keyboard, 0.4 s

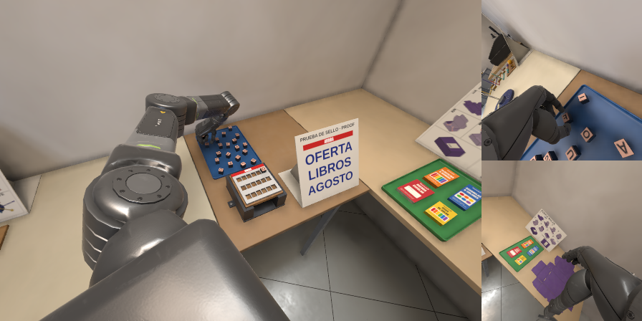R 566 -22 82, 0 100 0, 79 0 61, 96, tips 15 -12 123, 21 106 124, 4 106 125, -13 107 122, -28 104 102. L -155 588 671, 0 100 0, 99 0 11, 14, tips 15 -27 124, 15 -67 125, 6 -43 74, -10 -40 66, -21 -39 59. Base. Head 52 47. Camera 624, 0 73 69, 100 0 0

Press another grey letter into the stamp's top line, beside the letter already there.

L> f5 w1 x8 thumb 0 -5 0 index 0 7 0
